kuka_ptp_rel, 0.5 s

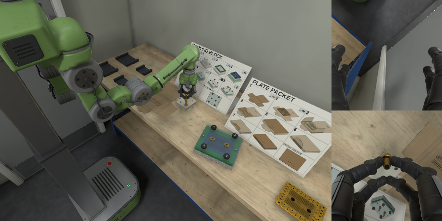R joints 8 8 65 39 123 145 -14, 569 -261 131, 1 1 -100, -63 77 0, 6, tips 19 -10 146, 18 12 146, -18 5 146, -18 -6 146. L joints 80 1 -12 126 65 -154 -60, 133 489 -9, 0 0 -100, -70 71 0, 126, tips 18 74 147, 18 -74 147, -18 -74 147, -18 74 147. Torso joints 751. Base. Camera -91 -759 832, 50 50 -71, 71 -70 0

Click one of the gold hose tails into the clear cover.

R: PTP_REL {A1 13.19, A2 -6.02, A3 10.69, A4 -2.57, A5 -2.25, A6 3.57, A7 -15.72}
R: GRIP(0.0)
L: PTP_REL {A1 -0.06, A2 -0.03, A3 0.01, A4 0.04, A5 0.00, A6 -0.02, A7 0.07}
